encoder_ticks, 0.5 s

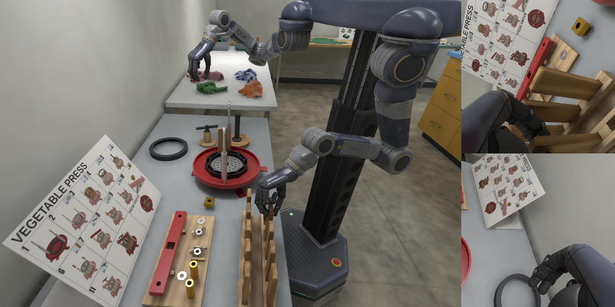R joints 93 69 -62 112 82 -86 -4, 397 -380 361, 0 0 -100, 97 26 0, 27, tips 15 26 125, 24 68 126, 6 68 125, -10 41 66, -21 39 60. L joints -31 -13 22 117 -4 -61 -29, 422 204 137, 24 40 -88, -85 52 0, 9, tips 15 -34 125, 24 -58 126, 7 -57 126, -10 -40 66, -21 -39 59. Torso joints 637. Base. Camera 755 598 666, -38 -74 -55, -89 45 1
3111,2838,1343,3323,2978,1074,2004,27,15,26,125,24,68,126,6,68,125,-10,41,66,-21,39,60,1695,1899,2297,3384,1997,1354,1722,9,15,-34,125,24,-58,126,7,-57,126,-10,-40,66,-21,-39,59,637,0,0,2048

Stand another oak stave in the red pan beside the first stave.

3111,2838,1343,3323,2978,1074,2004,27,15,26,125,24,68,126,6,68,125,-10,41,66,-21,39,59,1699,1932,2306,3430,2004,1279,1695,0,17,-55,117,22,-48,122,6,-48,121,-10,-40,61,-21,-40,55,637,0,0,2048
